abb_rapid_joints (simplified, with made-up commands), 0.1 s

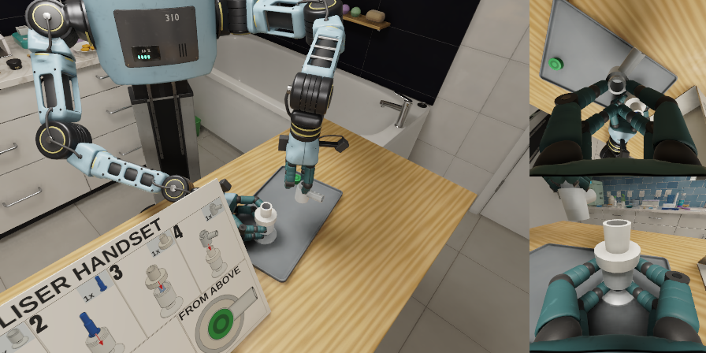R joints 36 14 -66 75 -10 -5 139, 573 119 37, 63 75 -19, 76 -65 0, 35, tips 18 -25 131, 19 25 130, -19 17 129, -19 -17 129. L joints 102 33 -107 74 -77 82 13, 565 197 144, 0 0 -100, 90 -43 0, 19, tips 19 16 131, 19 -19 131, -19 -7 128, -19 7 128. Torso joints 710. Base. Camera 1023 -103 641, -67 32 -67, 39 92 6
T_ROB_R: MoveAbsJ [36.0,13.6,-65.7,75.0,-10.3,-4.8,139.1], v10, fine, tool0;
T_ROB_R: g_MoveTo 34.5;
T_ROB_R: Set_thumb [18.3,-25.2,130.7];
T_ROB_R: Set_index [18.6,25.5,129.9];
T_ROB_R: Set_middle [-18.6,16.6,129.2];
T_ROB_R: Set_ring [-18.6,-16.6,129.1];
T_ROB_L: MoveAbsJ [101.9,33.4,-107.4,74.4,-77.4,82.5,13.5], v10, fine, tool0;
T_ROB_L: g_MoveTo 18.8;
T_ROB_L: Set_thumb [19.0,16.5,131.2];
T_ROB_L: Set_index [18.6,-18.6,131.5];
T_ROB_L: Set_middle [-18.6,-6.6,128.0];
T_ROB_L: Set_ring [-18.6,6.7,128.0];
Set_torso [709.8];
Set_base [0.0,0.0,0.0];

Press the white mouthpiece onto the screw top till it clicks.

T_ROB_R: MoveAbsJ [35.7,13.4,-65.4,74.7,-10.6,-4.4,139.0], v20, fine, tool0;
T_ROB_R: g_MoveTo 19.4;
T_ROB_R: Set_thumb [17.8,-7.5,125.2];
T_ROB_R: Set_index [19.6,-0.6,119.8];
T_ROB_R: Set_middle [-17.6,6.1,125.3];
T_ROB_R: Set_ring [-17.6,-4.0,124.3];
T_ROB_L: MoveAbsJ [102.6,29.1,-107.4,71.2,-76.2,83.1,35.9], v200, fine, tool0;
T_ROB_L: g_MoveTo 4.2;
T_ROB_L: Set_thumb [19.0,8.2,128.6];
T_ROB_L: Set_index [18.6,-5.1,126.8];
T_ROB_L: Set_middle [-18.6,-3.6,126.8];
T_ROB_L: Set_ring [-18.6,3.7,126.8];
Set_base [0.1,-0.1,0.0];
